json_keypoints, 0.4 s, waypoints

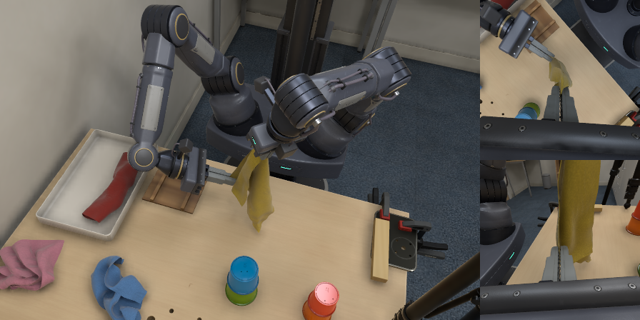R 427 -52 145, -29 89 -34, 95 31 0, 2. L 463 32 319, -25 -24 -94, -71 71 0, 2. Base. Camera 1049 124 988, -63 -16 -76, -31 95 6
{"right": {"points": [461.8, -159.0, 185.7, 416.5, -55.2, 144.6, 437.2, -48.5, 144.5]}, "left": {"points": [492.7, 60.6, 432.2, 455.5, 39.6, 319.5, 470.9, 24.1, 319.4]}, "base": [0.0, 0.0, 0.000]}

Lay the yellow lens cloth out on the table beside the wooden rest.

{"right": {"points": [463.6, -139.8, 283.9, 435.4, -57.4, 200.5, 458.0, -53.8, 199.6]}, "left": {"points": [483.9, 131.6, 410.6, 456.9, 98.6, 297.8, 477.9, 89.5, 297.8]}, "base": [0.0, 0.2, 0.000]}
